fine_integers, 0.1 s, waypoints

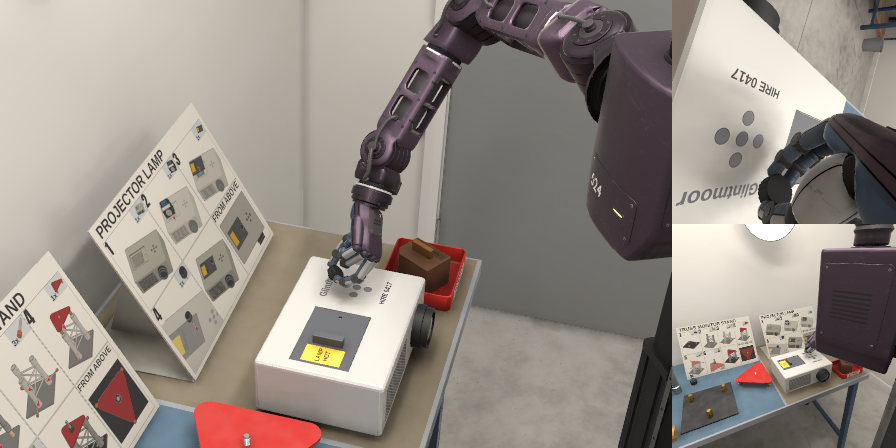R 368 -351 948, 68 -8 -73, -24 91 -33, 18, tips 13 24 104, 21 54 105, 5 56 104, -8 34 48, -18 34 43. Base. Camera 641 911 1926, -17 -81 -57, -98 19 2
36760,-35143,94773,-4568,23695,-2909,1799,1289,2428,10392,2064,5424,10507,531,5551,10441,-816,3444,4795,-1803,3378,4338,0,0,0

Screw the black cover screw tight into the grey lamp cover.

37017,-34257,94759,-8449,24043,-3626,341,1554,4443,9690,1854,4266,10112,498,4680,10065,-830,3370,4920,-1775,3384,4327,-9,1,0
